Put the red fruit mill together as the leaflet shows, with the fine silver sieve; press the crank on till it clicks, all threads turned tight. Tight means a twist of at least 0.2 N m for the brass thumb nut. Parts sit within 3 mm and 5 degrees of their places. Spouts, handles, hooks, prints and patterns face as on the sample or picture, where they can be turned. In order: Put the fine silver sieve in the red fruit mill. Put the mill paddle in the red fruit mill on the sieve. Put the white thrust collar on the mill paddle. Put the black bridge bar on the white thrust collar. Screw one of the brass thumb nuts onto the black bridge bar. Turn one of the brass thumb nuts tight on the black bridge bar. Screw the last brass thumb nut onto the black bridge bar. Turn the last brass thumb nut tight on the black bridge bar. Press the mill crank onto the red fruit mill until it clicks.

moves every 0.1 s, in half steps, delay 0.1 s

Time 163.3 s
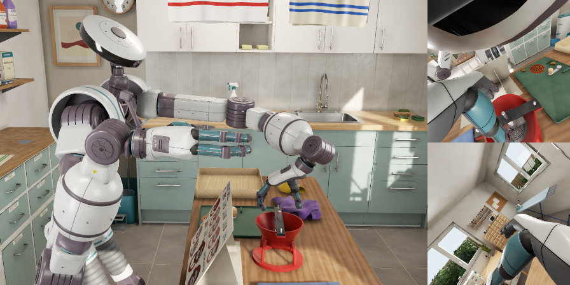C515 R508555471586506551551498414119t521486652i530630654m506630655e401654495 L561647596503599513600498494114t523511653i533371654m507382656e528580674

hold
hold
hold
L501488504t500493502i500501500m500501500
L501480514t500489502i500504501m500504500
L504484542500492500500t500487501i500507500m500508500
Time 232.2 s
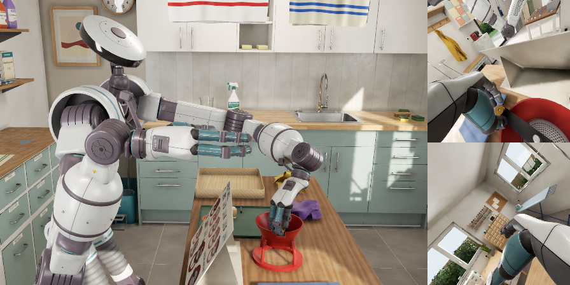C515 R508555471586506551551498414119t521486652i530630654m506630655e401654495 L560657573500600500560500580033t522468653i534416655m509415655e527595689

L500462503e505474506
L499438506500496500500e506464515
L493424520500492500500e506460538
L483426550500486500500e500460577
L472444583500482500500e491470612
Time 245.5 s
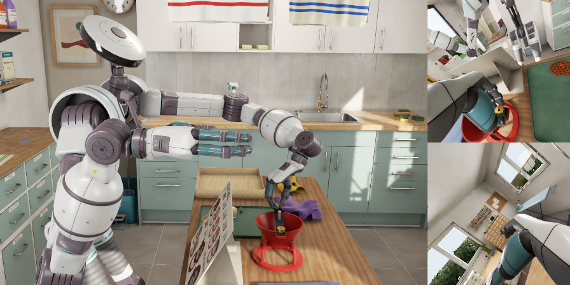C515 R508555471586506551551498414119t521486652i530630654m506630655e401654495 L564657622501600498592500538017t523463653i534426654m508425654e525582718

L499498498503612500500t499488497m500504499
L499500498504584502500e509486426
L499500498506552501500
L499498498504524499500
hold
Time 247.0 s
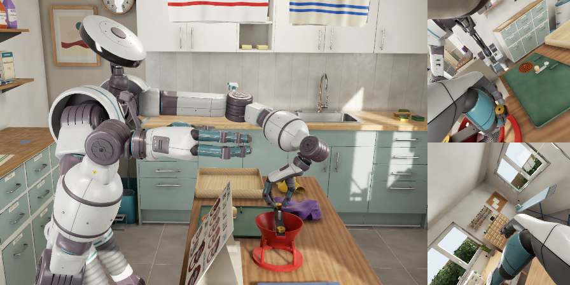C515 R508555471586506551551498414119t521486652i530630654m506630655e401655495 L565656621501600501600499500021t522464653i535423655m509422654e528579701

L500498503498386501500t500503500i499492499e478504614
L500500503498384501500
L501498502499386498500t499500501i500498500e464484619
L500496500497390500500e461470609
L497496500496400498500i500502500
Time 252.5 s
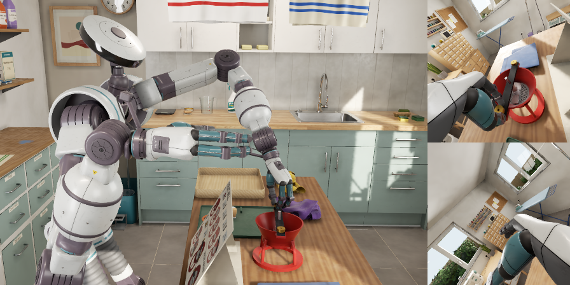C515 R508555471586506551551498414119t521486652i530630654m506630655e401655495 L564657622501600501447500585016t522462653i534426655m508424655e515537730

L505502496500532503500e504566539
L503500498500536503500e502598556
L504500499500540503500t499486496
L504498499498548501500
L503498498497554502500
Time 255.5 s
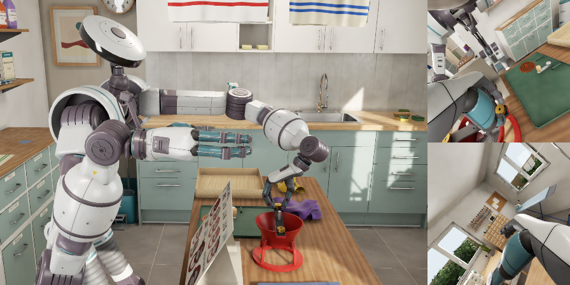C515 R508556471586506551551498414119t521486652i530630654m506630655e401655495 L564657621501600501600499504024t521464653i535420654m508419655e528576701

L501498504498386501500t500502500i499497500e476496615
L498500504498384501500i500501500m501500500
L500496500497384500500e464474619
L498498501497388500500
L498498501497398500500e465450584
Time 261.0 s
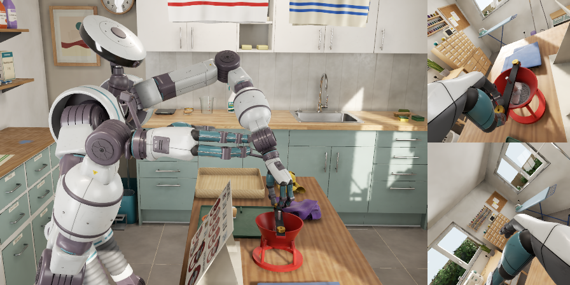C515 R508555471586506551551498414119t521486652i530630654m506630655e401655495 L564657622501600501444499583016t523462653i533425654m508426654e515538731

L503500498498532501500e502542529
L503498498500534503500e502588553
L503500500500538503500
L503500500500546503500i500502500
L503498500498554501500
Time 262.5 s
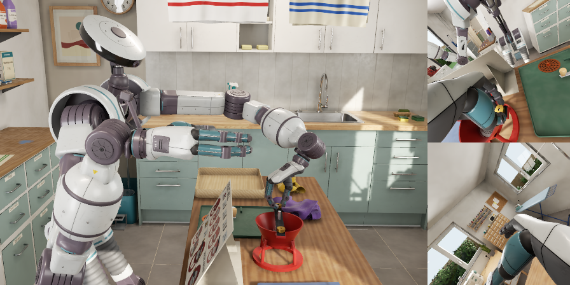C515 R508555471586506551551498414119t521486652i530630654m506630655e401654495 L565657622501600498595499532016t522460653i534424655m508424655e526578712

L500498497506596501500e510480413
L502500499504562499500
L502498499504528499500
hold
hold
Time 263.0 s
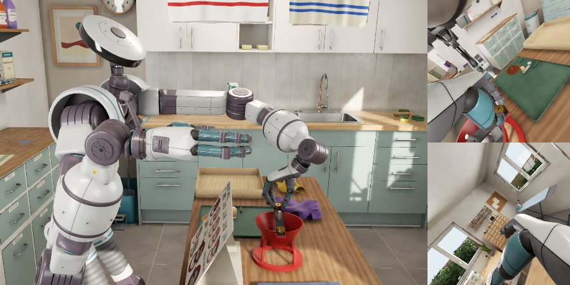C515 R508555471586506551551498414119t521486652i530630654m506630655e401655495 L565657622500600499594500465016t521461653i534424655m508424655e529575695

L499498498502496499500t499493498i499504499m500506498
L499498498502492499500t500497499i500502499m500503499
L499498498500486500500t501500500i500499500m500500499
L499498498501480502500t500501500m500499500
L499498498501462502500i500499500e498504524
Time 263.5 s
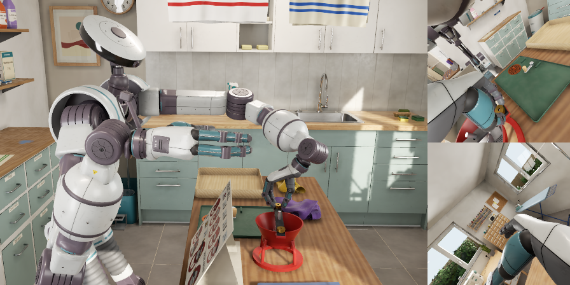C515 R508555471586506551551498414119t521486652i530630654m506630655e401655495 L565657621501600499595499470017t521461653i534424655m509423655e529575696

L500498500500440500500t500501500i500499500m500499500
L498498501500414500500t500502500i499498500m500498500e491506572
L498500501500396500500t500506500i499494500m500494500
L500500503500386500500t500506500e478498611
L498502504498384501500t500504500i500497500e471492622
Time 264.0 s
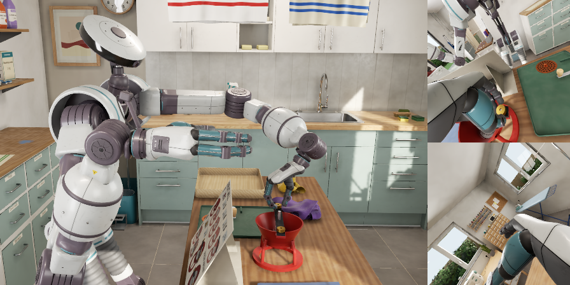C515 R508555471586506551551498414119t521486652i530630654m506630655e401654495 L565657621501600501593499538027t521466653i533418655m509419655e527576709

L500496503498384501500t501500500e466478618
L498496501497386500500t500499500
L498498501497396500500t500499500e464456589
L498500501497408500500
L499500498497418500500e478422537
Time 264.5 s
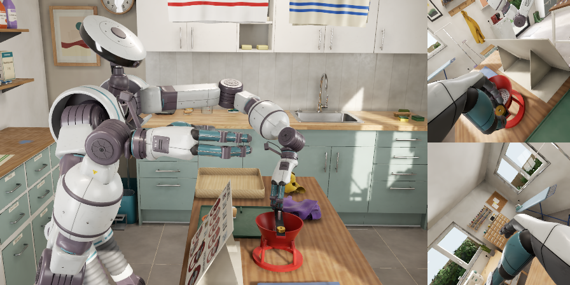C515 R508555471586506551551498414119t521486652i530630654m506630655e401655495 L565657622500600502521498598031t521468653i533416655m509417655e519569735

L497500500497428500500
L497498500499440498500e490410493
L497500500499452498500e493432488
L500502500500460497500e496454488
L501502502502464499500e498476491
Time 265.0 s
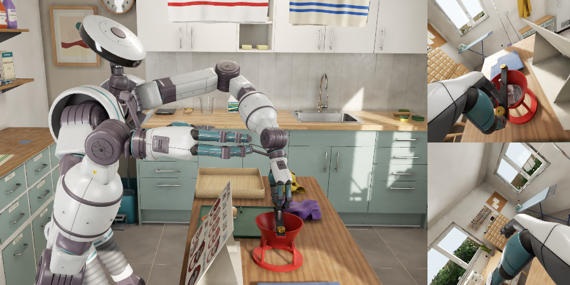C515 R508555471586506551551498414119t521486652i530630654m506630655e401655495 L564656621500600500466500594031t521468653i533416655m509417655e516549737

L500500500500466500500e497490502
L500498500500464500500e498518511
L497502500500454500500e499558528
L501500502502440499500e500574530
L504500502500432497500
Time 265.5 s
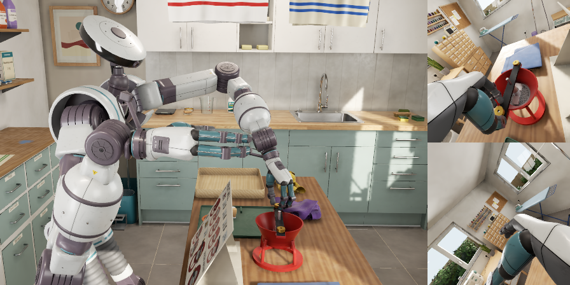C515 R508556471586506551551498414119t521486652i530630654m506630655e401655495 L564657621499600500435499576031t521468653i533416655m509417655e515551739

L504496499500422497500
L500498497502410499500e522528459
L499500498502398499500e531518432
L499500498502390499500
L499504498503386500500e539522396
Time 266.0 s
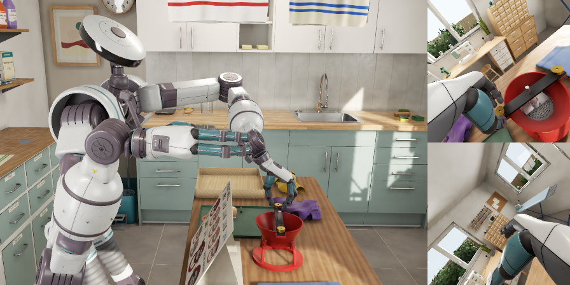C515 R508555471586506551551498414119t521486652i530630654m506630655e401654495 L564656621500600499400500509031t521468653i533416655m509417655e519562735

L499502498506384501500
L499500498506384501500e532528386
L497506500504384502500e525536394
L496504498504386502500e518500394
L496502498505390504500e512452389
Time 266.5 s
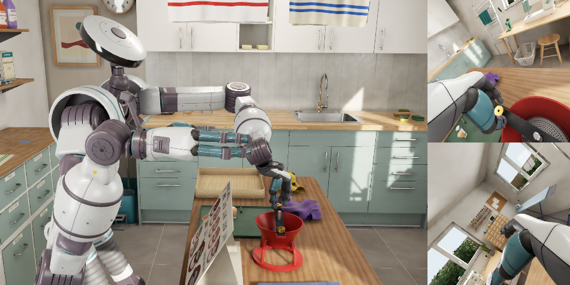C515 R508556471586506551551498414119t521486652i530630654m506630655e401655495 L565657621500600498432499426031t521468653i533416655m509417655e527570710

L498496497505412504500e505432404
L496498498504452502500
hold
hold
hold
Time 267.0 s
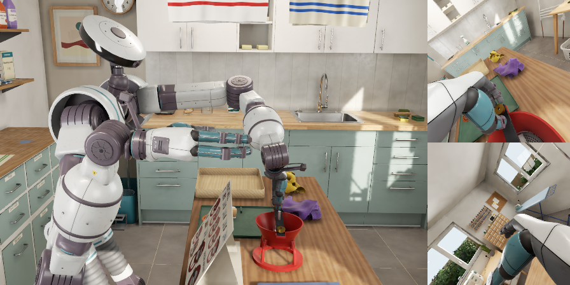C515 R508556471586506551551498414119t521486652i530630654m506630655e401655495 L564657621501600500486500401031t521468653i533416655m509417655e528562694

hold
L502500499501502502500t500499500i500503499m501503499
L502500499501506502500t500495500i500507499m501506499
L501498502500508500500i500506500
L500500503500508500500t500496500i500504500m500505500
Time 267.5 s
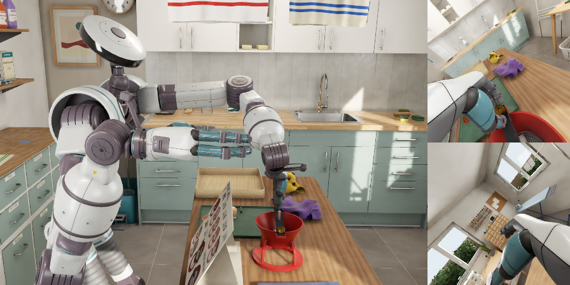C515 R508556471586506551551498414119t521486652i530630654m506630655e401655495 L564657621500600500484500401024t521465653i534421654m509421654e528562693

L500500500500510500500t500496500i500498500m500499500
L499500498500516500500t500500499i500501500m499500500e498488504
L499500498500532500500t500496499i500503499m499502499
L500500500497552500500t500493498i499506499m500504499
L501500502497578500500m500504499e492464546
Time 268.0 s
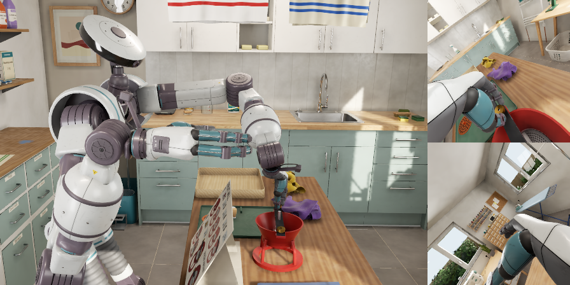C515 R508555471586506551551498414119t521486652i530630654m506630655e401655495 L564657621500600500470500404020t522462653i534422655m509422654e528559695

L501498502497600500500t501493498m500505498
L502498499499612498500t501491498i500504499e482460583
L502500499499616498500e477468597
L503498500497616500500e471468602
L503498500497616500500t501489498i499504499m500505499
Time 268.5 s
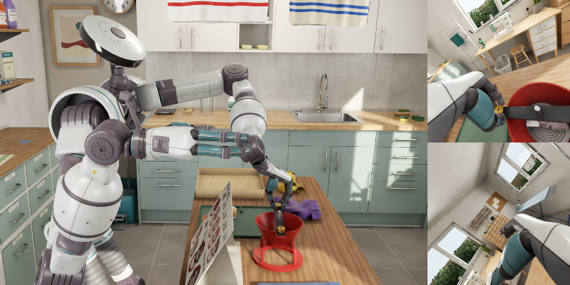C515 R508555471586506551551498414119t521486652i530630654m506630655e401655495 L564657621500600501405500470017t521461653i534425654m509424654e524551712

L503498500496614501500t501489497e465488601
L503498500496610501500e467482582
L503500498496598501500
L503500498496586501500e482458516
L502500499497572502500e490456493
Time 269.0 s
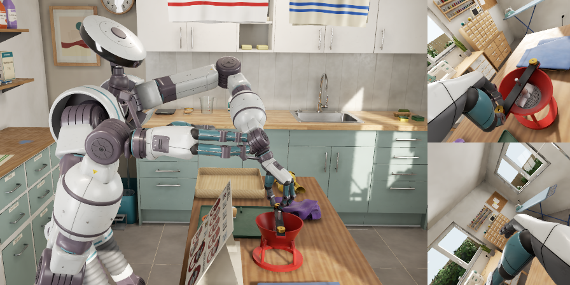C515 R508555471586506551551498414119t521486652i530630654m506630655e401655495 L564657622500600502420499560016t521462653i533425654m509424654e517545732

L503500498497558502500e495464484
L503500498497544502500e498476487
L503500498498536501500e502504499
L502500496498534501500e503548528
L502500496498534501500e503586550
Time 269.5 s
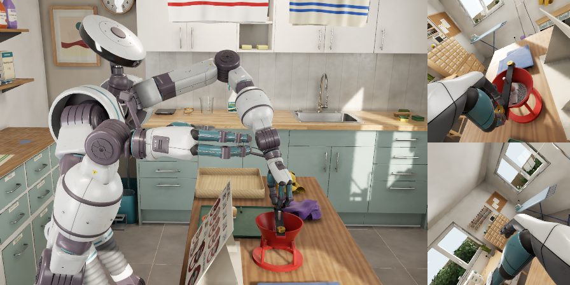C515 R508555471586506551551498414119t521486652i530630654m506630655e401655495 L564657622500600501452499588017t522462653i533425654m509425654e515537730

L502500499498538501500
L502498499498546501500
L503498498500552503500
L503498498500560503500
L502498499498572501500e512582483
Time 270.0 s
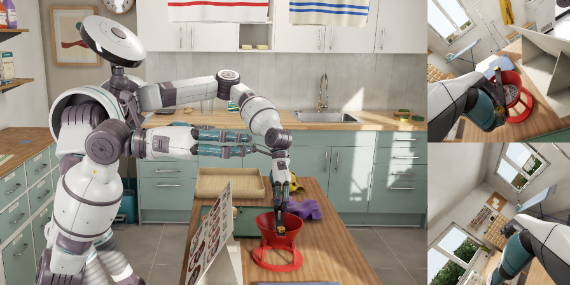C515 R508555471586506551551498414119t521486652i530630654m506630655e401655495 L564657622501600501492499600017t522462653i533425654m509425654e516560740

L502498499497582502500
L503498498500594503500e530554433
L502500496500606503500e538540404
L502498496501614502500
L502498496501616502500e535514376
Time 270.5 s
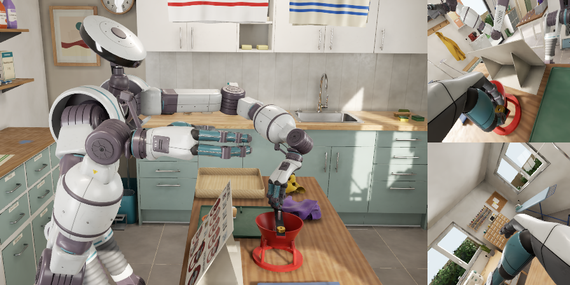C515 R508555471586506551551498414119t521486652i530630654m506630655e401655495 L565657622501600499567500574016t523461653i534424655m509424655e521576729

L500500497501616502500e531500374
L500498497503616500500e525480376
L500498497504608499500
L500498497504596499500e511480414
L499498498506562501500t498491497
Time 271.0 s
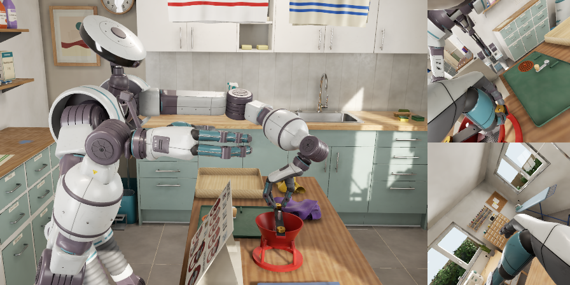C515 R508555471586506551551498414119t521486652i530630654m506630655e401655495 L565657621501600498599499485016t523460653i534424655m509424655e528576702

L500498500506526501500
L500498500503506500500
L500498500t498492498
Lt499495499i500504499m500504498
hold
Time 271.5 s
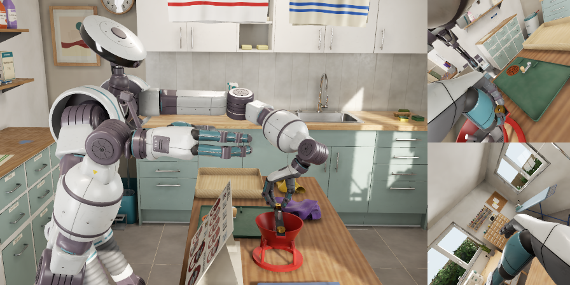C515 R508555471586506551551498414119t521486652i530630654m506630655e401655495 L565657622500600499594500465017t521461652i534424655m509424655e529575695

hold
L499498498500496500500t499496499i499502499m500502499
L499498498500492500500t500499500i499500500m500501500
L499498498500488500500t500501500i500499500m500499500
L499498498500480500500i500499500
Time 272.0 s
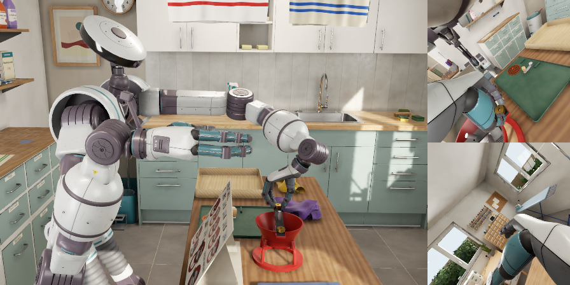C515 R508555471586506551551498414119t521486652i530630654m506630655e401655495 L565657621500600500595500469018t521462653i534423655m509423655e529575695

L499498498500462500500t500501500i500499500m500499500e498502524
L500500500500440500500t500501500i500499500m500498500
L501500502500416500500t500504500i500496500m500496500e492506569
L500502503500396500500t500505500i499494500m500495500
L501498504498386501500t500505500i499496500e478498614
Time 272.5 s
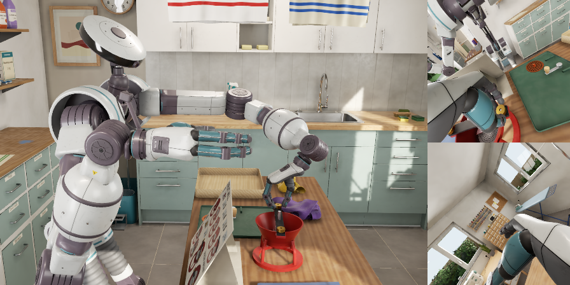C515 R508556471586506551551498414119t521486652i530630654m506630655e401655495 L565657621501600501598499519025t521465653i534419655m509420655e528576704

L498498504497384500500t500502500
L498496501497384500500e464478619
L497500500497386500500
L500498500497396500500e464454589
L498500501497408500500
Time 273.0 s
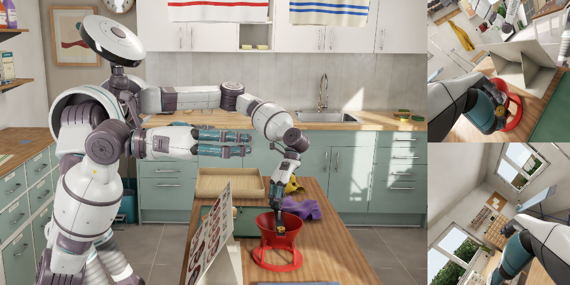C515 R508555471586506551551498414119t521486652i530630654m506630655e401655495 L564656621500600502536498593031t521468653i533416655m509417655e521572731

L499500498497420500500e479422536
L499500498498430497500
L499498498499440498500e490410493
L497498500499452498500e493438490
L498500501499460498500e494458495
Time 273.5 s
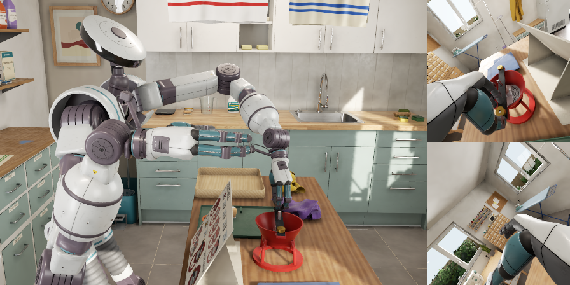C515 R508555471586506551551498414119t521486652i530630654m506630655e401655495 L564656621499600500473499596031t521468653i533416655m509417655e516553738

L500504503500464500500e496476498
L501500502502464499500e498500504
L500500500502462499500e497534522
L499502498502452499500e498578534
L503498500500438500500e496604538
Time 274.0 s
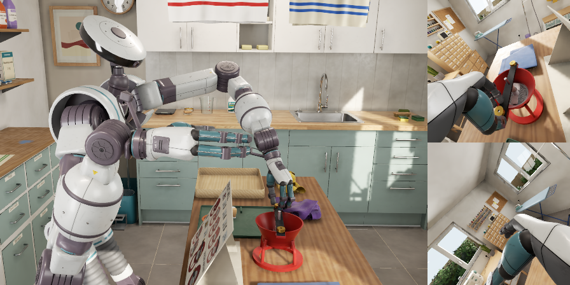C515 R508556471586506551551498414119t521486652i530630654m506630655e401655495 L564657621499600501443499582031t521468653i533416655m509417655e515550739

L502500503499426498500e502594519
L502498503500416497500
L500500500502408499500
L499498496502400499500e533522430
L499502496504392499500
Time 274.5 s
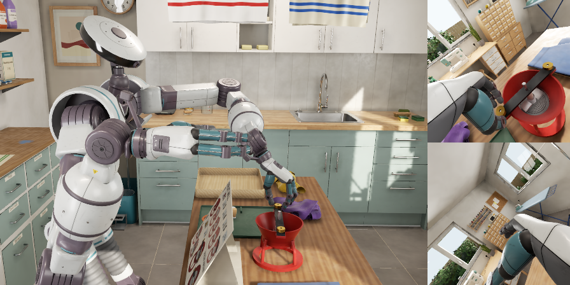C515 R508555471586506551551498414119t521486652i530630654m506630655e401655495 L564656622499600499403499525031t521468653i533416655m509417655e517569740

L499502498504388499500e540514390
L499504498506386501500e539508381
L499502498506384501500e531514382
L495506496504384502500e525504384
L495502496504388502500e520460383
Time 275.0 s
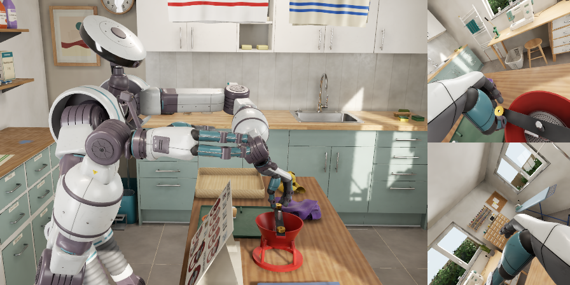C515 R508556471586506551551498414119t521486652i530630654m506630655e401655495 L564657621500600498427499432031t521468653i533416655m509417655e526574716

L496502498505392504500e513422383
L497500500505416504500e506428408
L499494498504456502500
hold
hold
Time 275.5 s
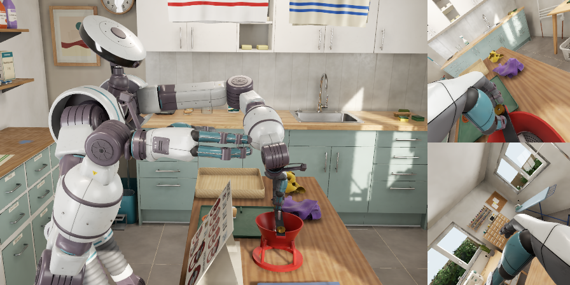C515 R508556471586506551551498414119t521486652i530630654m506630655e401655495 L564657621501600499486499401031t521468653i533416655m509417655e528562694

hold
hold
L499502498
L499502498
hold
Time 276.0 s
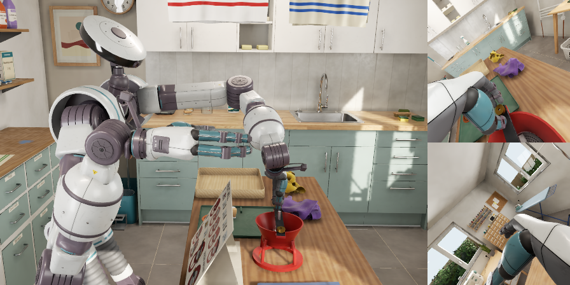C515 R508555471586506551551498414119t521486652i530630654m506630655e401655495 L564657621500600500486500401031t521468653i533416655m509417655e528562693

hold
L501500502500502500500t500498501i500503500m500502500
L500500500500506500500t500495501i500506500m500506500
L500500500500508500500t500495500i500506500
L500500500500508500500t500494500i500506500m500506500
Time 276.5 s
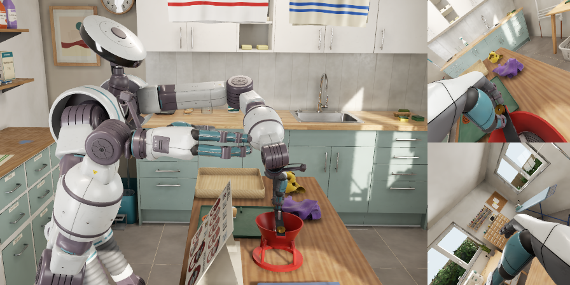C515 R508555471586506551551498414119t521486652i530630654m506630655e401655495 L564657621500600500484500401024t521465654i533420655m509420655e528562693

L500500500500510500500t500494499i500501499m500506499
L500500497500516500500m500501499
L500500497500532500500t500497499i500505499m500502499e497480512
L502498499500552500500t500494498i499507499m500504498
L500498500497580500500t500493498i499508499m500505498e491460544
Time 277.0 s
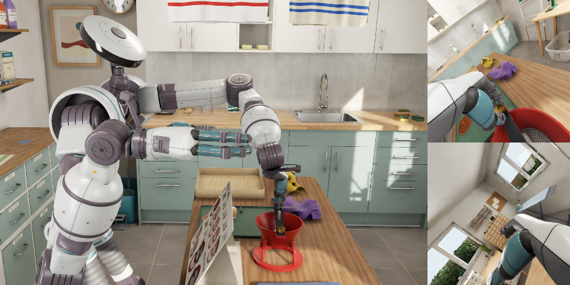C515 R508555471586506551551498414119t521486652i530630654m506630655e401655495 L564657621500600500466500406018t521461653i534422655m509423655e528560695

L500500500497600500500t501492498m500506498
L502498499497612500500t501491498m500506498e482462586
L502500499497614500500t502489497i499506498m500507498e477468597
L502498499497616500500m500506498e471468602
L502498499497614500500
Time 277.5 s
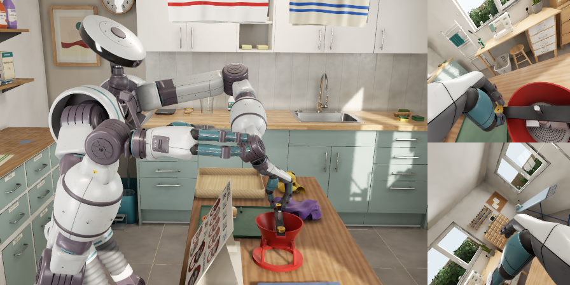C515 R508555471586506551551498414119t521486652i530630654m506630655e401655495 L564657621499600501408500461016t521461653i533425655m509424655e524551712

L502498499497612500500i499504499e466484598
L502498499496610501500
L502498496496598501500e474472552
L502500496497586502500
L502500496497572502500
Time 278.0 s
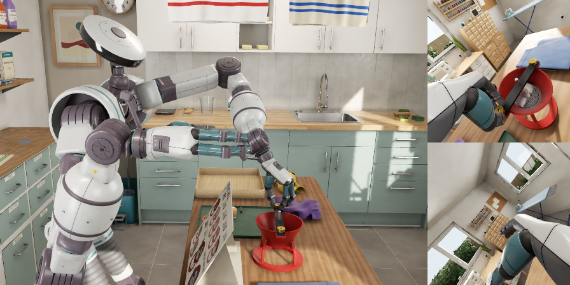C515 R508555472586506551551498414119t521486652i530630654m506630655e401655495 L564657622500600501420500560016t521462653i533425655m509425654e517545732

L501500494497556502500e495464486
L500500497497544502500e500480483
L500500497498536501500e502504499
L501498494498532501500e504546525
L501500494500534503500e504590549
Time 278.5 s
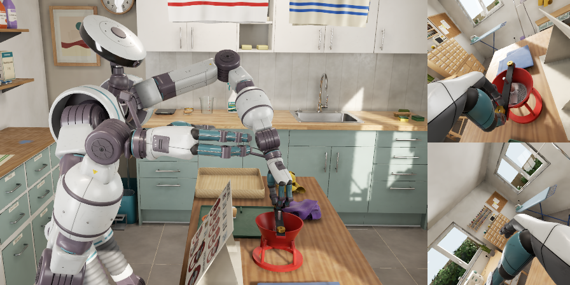C515 R508555471586506551551498414119t521486652i530630654m506630655e401655495 L564657622501600501455500589016t522462653i533426655m509426654e515537730

L500498497500538503500
L500498497500546503500
L500498497500552503500
L500498497497560502500
L500498497497572502500t499487496m500503498e514584485
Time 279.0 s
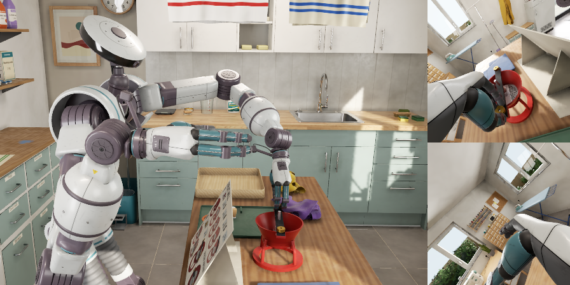C515 R508555471586506551551498414119t521486652i530630654m506630655e401655495 L564657622501600501492499600016t523463653i533425655m509426654e516560740

L500498497500582503500
L500498497500594503500e530554430
L499498496500606503500
L501498494500614503500t497489497i499506498e539528386
L499498496502616503500
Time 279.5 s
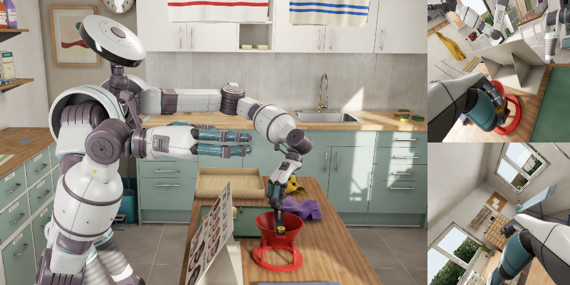C515 R508555471586506551551498414119t521486652i530630654m506630655e401654495 L565657622502600499567500574016t523461653i534424655m509425654e521576729

L499498496504616502500e531498372
L499498496504616502500e524480375
L499496496503608500500e516474391
L499498496503596500500
L499498496503564500500
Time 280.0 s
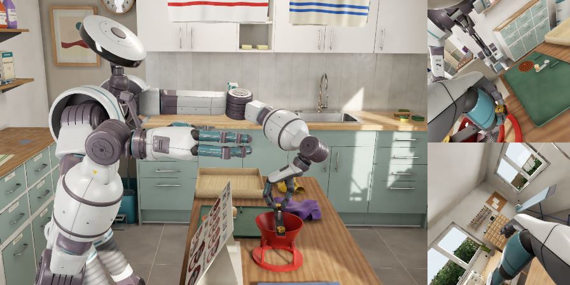C515 R508555471586506551551498414119t521486652i530630654m506630655e401655495 L565657621501600498599499485016t522460653i534424655m509424654e528576702

hold
L499498498
L499498498503500500500
Lt499492498e502492493
L498498497503498500500t500497499i500503499m500502499
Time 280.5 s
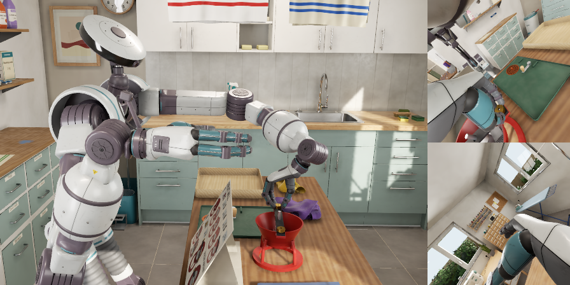C515 R508555471586506551551498414119t521486652i530630654m506630655e401655496 L565657621501600499594499465016t521460653i534423655m509423654e529575695

L496498498501494502500t500501500i500499500m500500499
L499496498501488502500m500499500
L497498500501482502500m500499500
L497498500501464502500t500501500i500499500m500499500
L497498500500444500500t500502500i499498500m500498500e498506537
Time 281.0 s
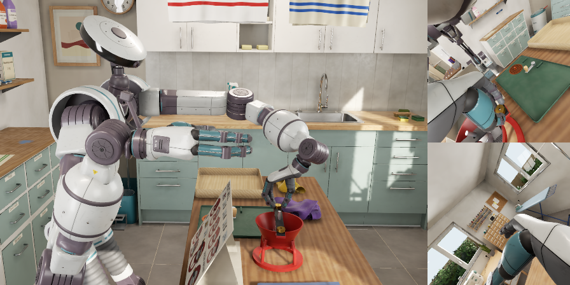C515 R508555471586506551551498414119t521486652i530630654m506630655e401655495 L565657621500600500597500475020t521462653i534421655m509422654e529575696

L498500501500420500500t500506500i499494499m500495500
L500498503500400500500t500507500e487504590
L498502504498386501500t500504500i500497499
L500496503498384501500t500501500e473492620
L498498501498384501500i500501500e466480618
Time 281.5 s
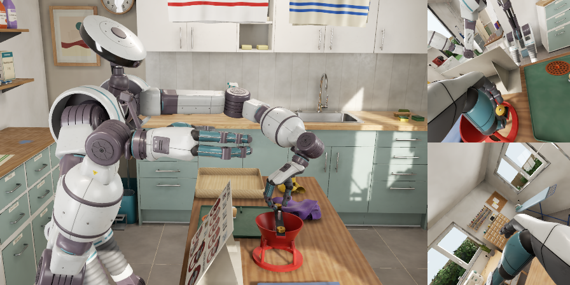C515 R508555471586506551551498414119t521486652i530630654m506630655e401655495 L565657621501600501585498553031t521468653i533416654m509417654e526576714

L497496500497384500500
L497498500497394500500e463458595
L497498500497406500500
L499500498497418500500e477426540
L499500498497426500500
